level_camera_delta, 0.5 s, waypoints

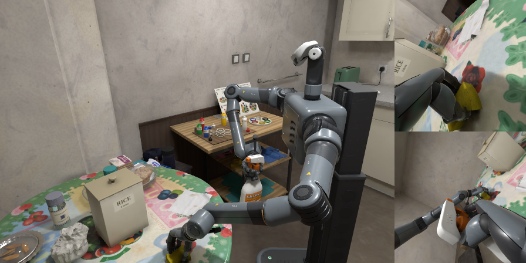R 236 573 951, 39 -6 -92, -90 17 -40, 7, tips 16 39 121, 26 74 123, 6 52 120, -15 69 120. L -111 792 736, -24 96 -16, 53 -1 -85, 30, tips 17 -16 124, 25 -63 125, 6 -63 125, -14 -61 122. Base. Camera 762, -2 37 93, 100 5 0

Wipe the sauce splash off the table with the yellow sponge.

R501499499501500501493t504522491i500482496m500500500r500495499 L511501482500500500485t500491499i500504500m500503499r500502500 B500500500
